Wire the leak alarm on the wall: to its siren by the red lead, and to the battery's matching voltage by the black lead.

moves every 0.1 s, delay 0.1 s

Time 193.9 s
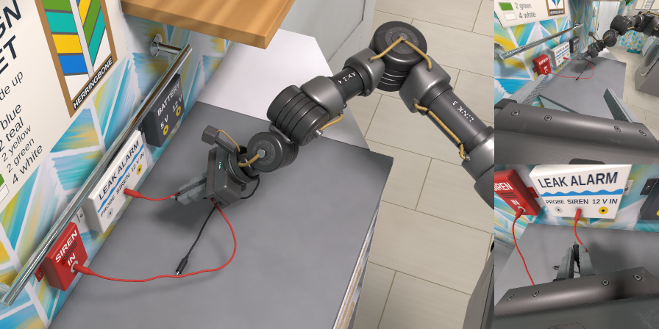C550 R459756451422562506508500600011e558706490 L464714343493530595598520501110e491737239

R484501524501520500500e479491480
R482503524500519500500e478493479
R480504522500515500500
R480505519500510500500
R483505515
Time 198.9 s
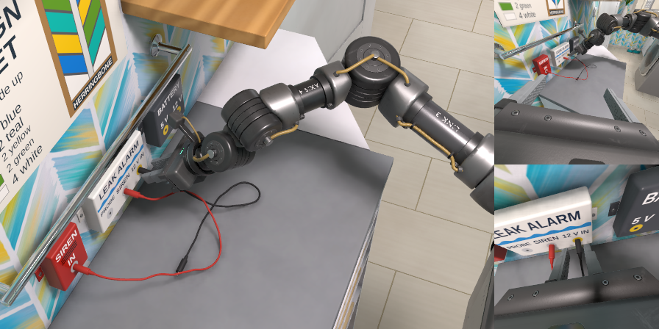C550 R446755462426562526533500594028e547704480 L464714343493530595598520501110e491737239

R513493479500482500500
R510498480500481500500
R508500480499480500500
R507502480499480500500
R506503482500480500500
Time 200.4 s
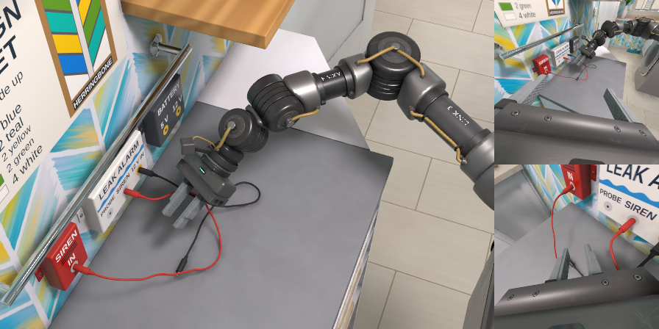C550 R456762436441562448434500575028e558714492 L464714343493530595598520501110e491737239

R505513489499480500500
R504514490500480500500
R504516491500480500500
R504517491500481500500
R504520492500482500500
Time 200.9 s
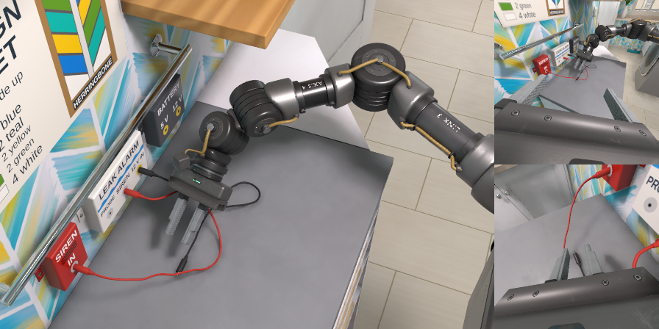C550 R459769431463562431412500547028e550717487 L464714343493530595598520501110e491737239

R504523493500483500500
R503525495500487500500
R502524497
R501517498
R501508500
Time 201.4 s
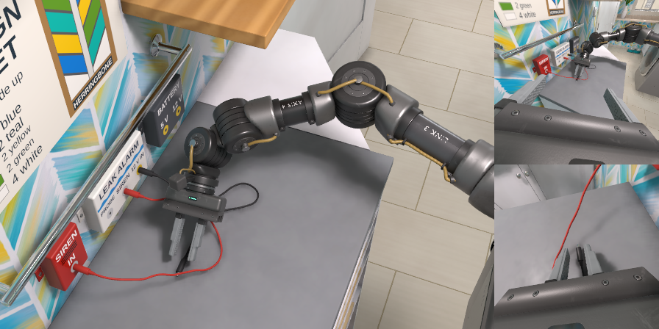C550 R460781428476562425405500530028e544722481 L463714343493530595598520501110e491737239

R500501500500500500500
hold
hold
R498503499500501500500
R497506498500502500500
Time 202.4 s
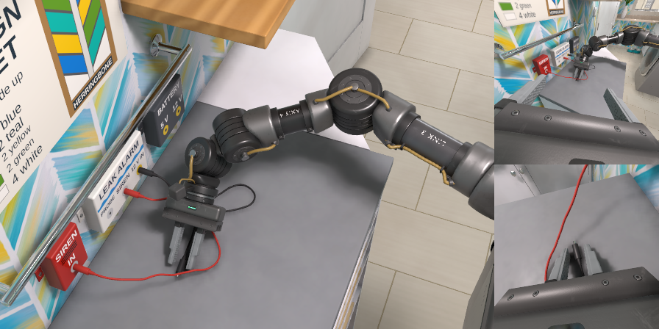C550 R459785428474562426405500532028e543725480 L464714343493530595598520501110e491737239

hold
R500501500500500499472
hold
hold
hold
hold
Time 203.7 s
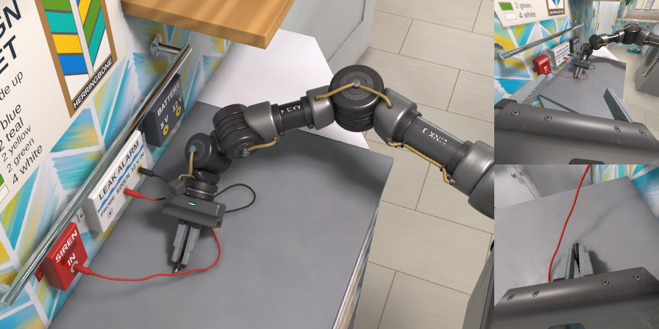C550 R459779429472562427407500536010e545721482 L463714343493530595598520501110e491737239

R503466519499515500500
R503471523499517500500
R502477525500518500500
R502482525500519500500
R503485525500520500500
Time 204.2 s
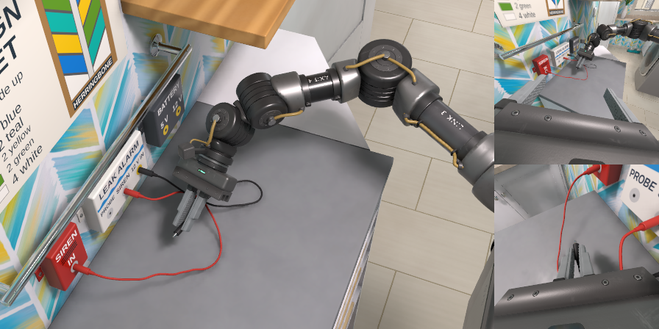C550 R460766440451562438422501562010e558716493 L463714343493530595598520501110e491737239

R503487524500519501500
R503490525500519500500
R503492526500519500500
R503493526500519500500e516495508
R503493525500519500500e516492507
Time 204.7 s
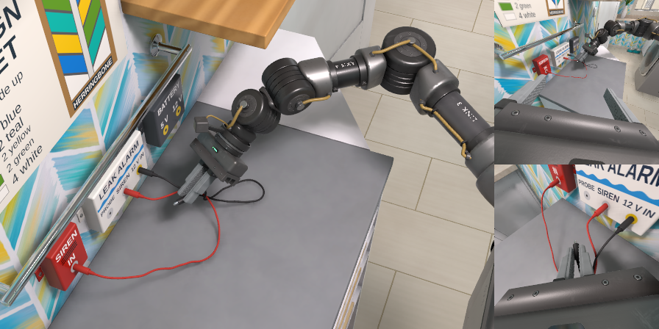C550 R461760454433561459448500585010e569715499 L464714343493530595598520501110e491737239

R503494525500519500500e512494505
R504495526500519500500
R504495527500519500500
R504496528501519500500
R504497527501519500500
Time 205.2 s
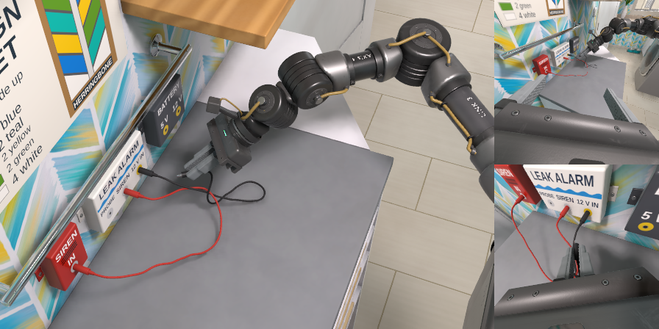C550 R463758467423561484479500598010e574713502 L464714343493530595598520501110e491737239

R504497528500519500500
R504498530500519500500
R504498531500520499500
R504499533500520499500
R504500535500519500500
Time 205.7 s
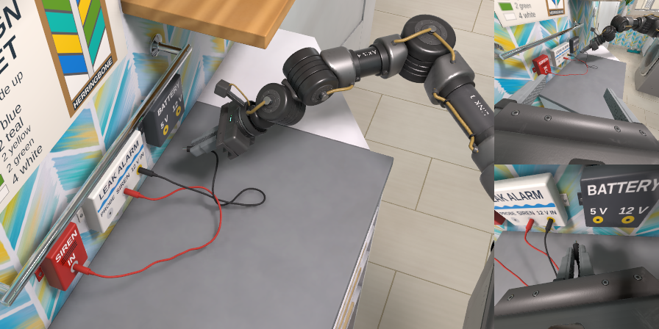C550 R465756483422562511514501599010e575711502 L464714343493530595598520501110e491737239

R504502540501519500500e498496498
R503503542500518500500e497497498
R499503538500512500500e498500499
R496505532
R494505523
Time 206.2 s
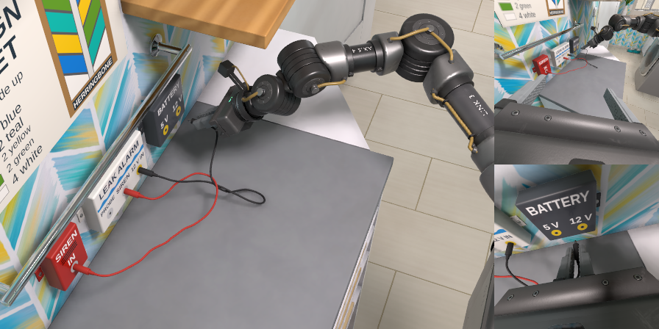C550 R465758502427562529537500593010e574711501 L464714343493530595598520501110e491737239

R493504513
R495502506
hold
hold
hold
hold
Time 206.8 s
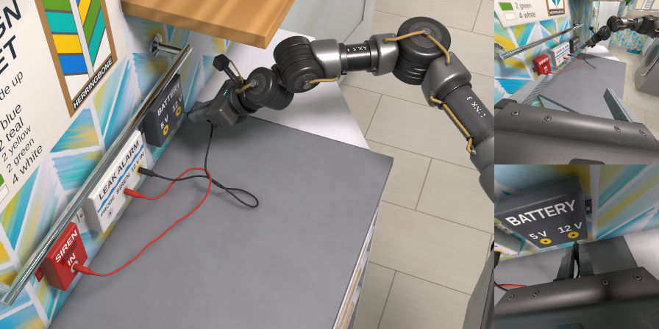C550 R463759506427562529537500593010e574712501 L464714343493530595598520501110e491737239

hold
R499499499
R497498499
R495498500
R495498501
R495499502
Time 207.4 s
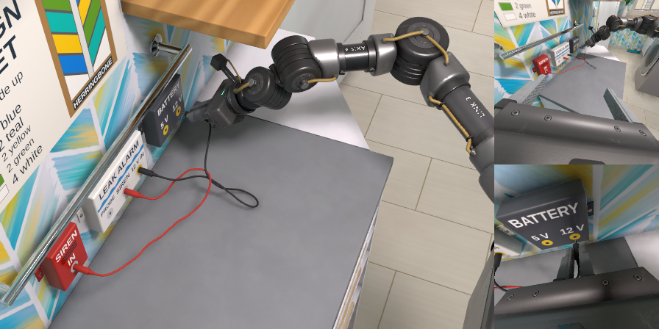C550 R461759506427562529537500593010e572711500 L464714343493530595598520501110e491737239

R495500503
R495500503
R494500503
R494500502
R493500503
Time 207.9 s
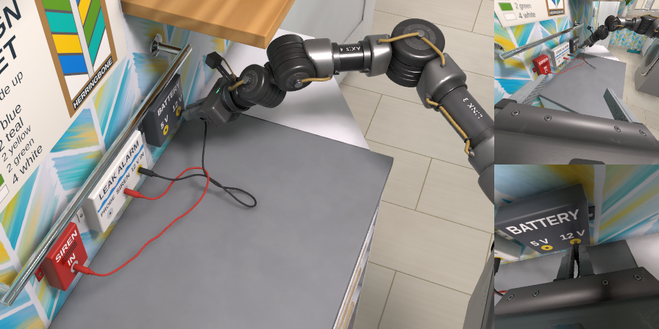C550 R459759507427562529537500593010e570712499 L464714343493530595598520501110e491737239

R492501503
R491501504
R490501504
R490501504
R499501501
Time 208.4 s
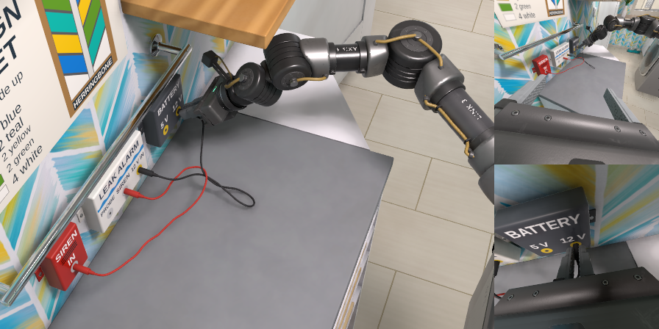C550 R457759508428563529537500593010e568712498 L464714343493530595598520501110e491737239

hold
hold
R498501500500500500500
hold
hold
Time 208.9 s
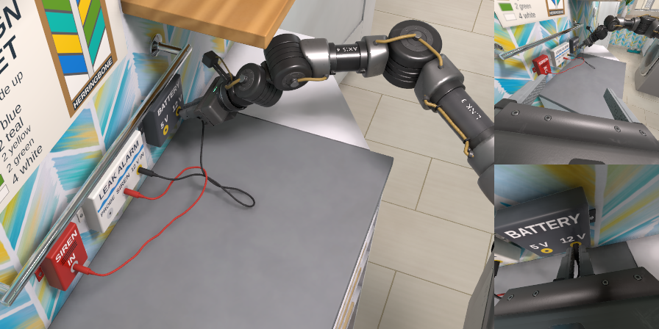C550 R457759508427562529537500593010e569712499 L464714343493530595598520501110e491737239

R500500500500500501500
R502500499
hold
hold
R502500499 L501499500
hold
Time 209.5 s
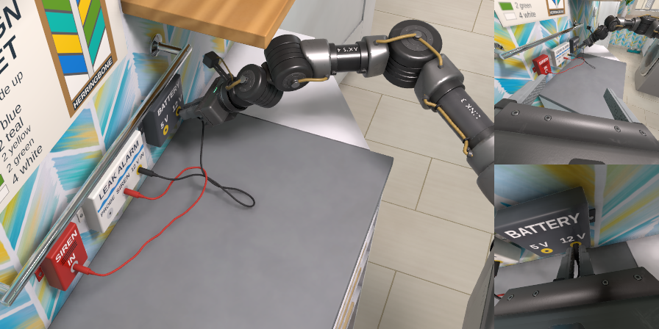C550 R457759507427561529538501593010e569712499 L463714343493530595598520501110e491737239

hold
R501499500500500500500
hold
hold
hold
R501500500
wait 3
R501500500500500500517
hold
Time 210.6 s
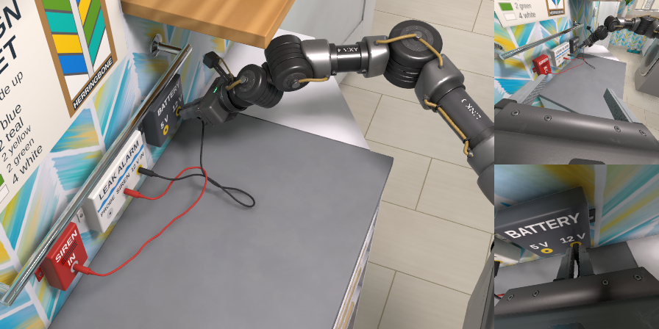C550 R457759507427561529538501593010e569712499 L463714343493530595598520501110e491737239

hold
hold
R501499499
R506497497
R514494494500500499500
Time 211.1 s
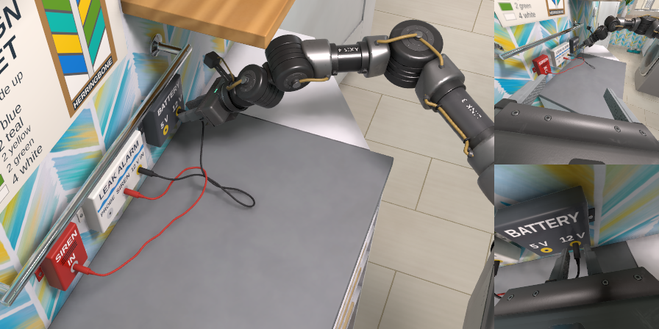C550 R458758507427561529538501593027e570712499 L463714343493530595598520501110e491737239

R524490490
R532488486500500500540
R540489484500500500540
R543491483500500500540
R542494483500500500537
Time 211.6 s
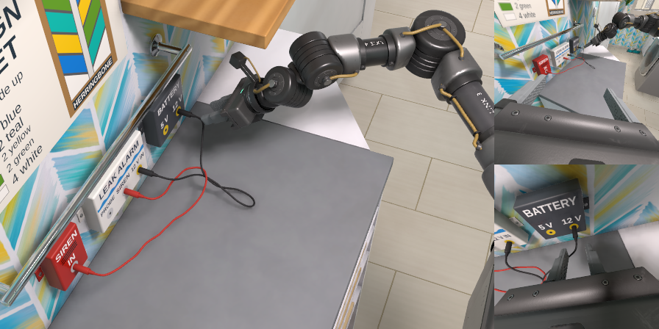C550 R475753500427561530538500593047e583709504 L464714343493530595598520501110e491737239

R537497484e524495506
R527499489e517494503
R517500493
R508500496
hold
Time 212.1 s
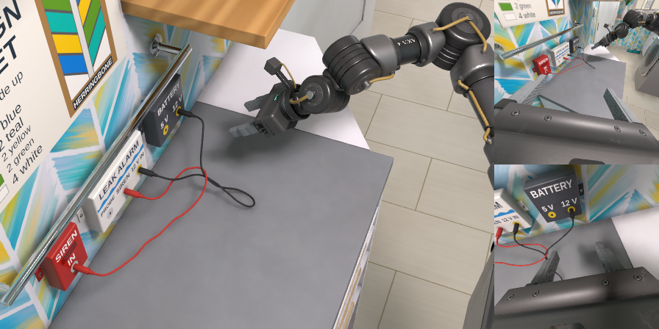C550 R488752495427561530538500593070e591708507 L464714343493530595598520501110e490737239

hold
hold
hold
hold
hold
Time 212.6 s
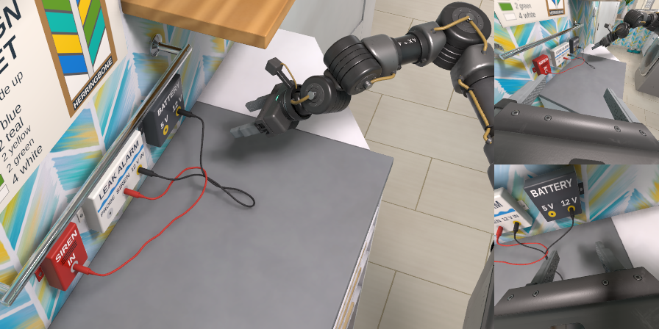C550 R488752495427561530538500593070e591708507 L464714343493530595598520501110e490737239

hold
hold
hold
hold
hold
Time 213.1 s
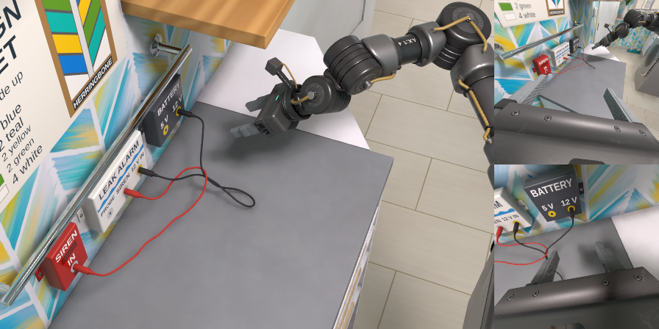C550 R488752495427561530538500593070e591708506 L464714343493530595598520501110e490737239

done
